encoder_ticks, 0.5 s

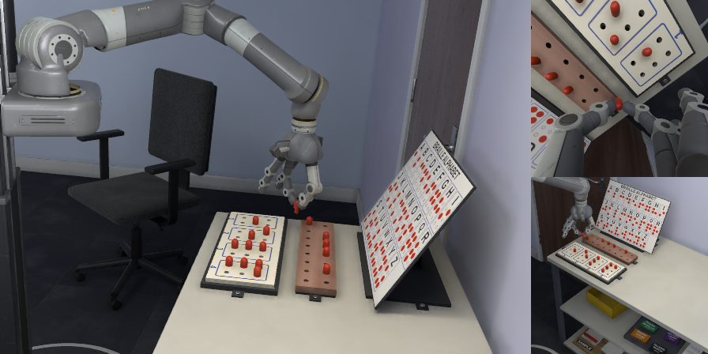R joints -31 75 -67 93 53 79 165, 640 -119 908, 1 0 -100, -44 90 0, 9, tips 0 -18 175, 30 104 172, 0 14 178, -30 104 172. Torso joints 858. Camera 199 -1419 1426, 25 91 -32, 97 -24 7
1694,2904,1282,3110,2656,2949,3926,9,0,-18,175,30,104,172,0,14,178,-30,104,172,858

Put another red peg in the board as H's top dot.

1620,2895,1289,3253,2720,2905,3870,0,0,-9,172,30,95,176,0,-3,171,-30,96,175,858
